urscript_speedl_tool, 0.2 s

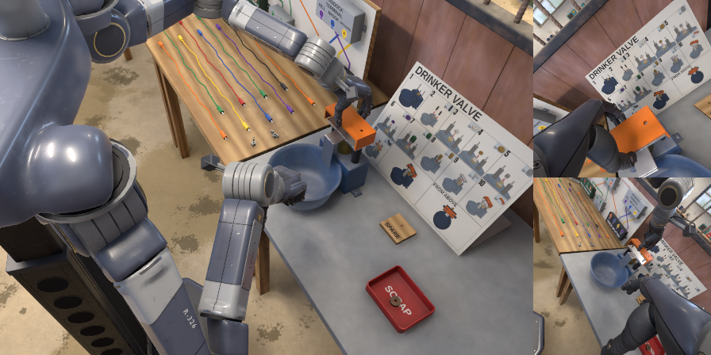R 15 745 531, 0 100 0, 52 0 85, 96, tips 16 -12 123, 24 105 124, 6 106 126, -10 40 66, -21 40 59. L 206 759 809, 1 100 -2, -88 0 -48, 53, tips 15 -11 124, 24 -79 125, 7 -79 125, -10 -42 56, -22 -41 51. Base. Camera 978, 0 78 63, 100 1 0

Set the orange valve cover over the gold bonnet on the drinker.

speedl(in_tool([0.000, 0.000, 0.000, 0.00, 0.00, 0.00]), a=5) # right
rq_move(0) # right
set_thumb([0.000, 0.000, 0.000]) # right
set_index([0.000, 0.000, 0.000]) # right
set_middle([0.000, 0.000, 0.000]) # right
set_ring([0.000, 0.000, 0.000]) # right
set_little([0.000, 0.000, 0.000]) # right
speedl(in_tool([-0.010, -0.001, 0.009, 0.03, 0.03, 0.00]), a=5) # left
rq_move(155) # left
set_thumb([0.000, 0.000, 0.000]) # left
set_index([0.000, 0.000, 0.000]) # left
set_middle([0.000, 0.000, 0.000]) # left
set_ring([0.000, 0.000, 0.000]) # left
set_little([0.000, 0.000, 0.000]) # left
set_base([0.000, 0.000, 0.00])
